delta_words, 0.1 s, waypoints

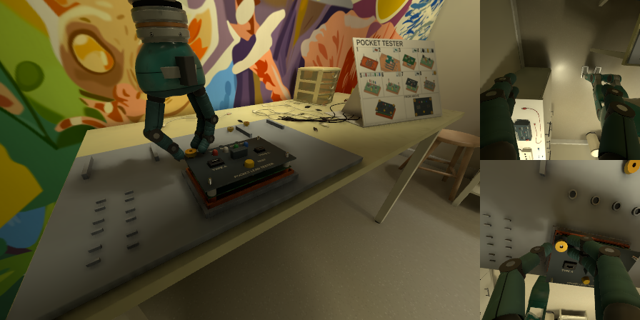R -88 130 260, 2 100 3, 68 -4 73, 22, tips 0 -20 146, 12 19 146, -12 19 147. L -557 -179 -147, 0 100 0, 86 0 52, 126, tips 0 75 145, 12 -74 147, -12 -74 147. Base. Head -31 31. Camera 207, 0 51 86, 100 0 0

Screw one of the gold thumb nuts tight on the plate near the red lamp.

R right 0 ccw 14 close 1t500500500i500500500m500500500 L right 0 tipaway 0 B500500500 E501500
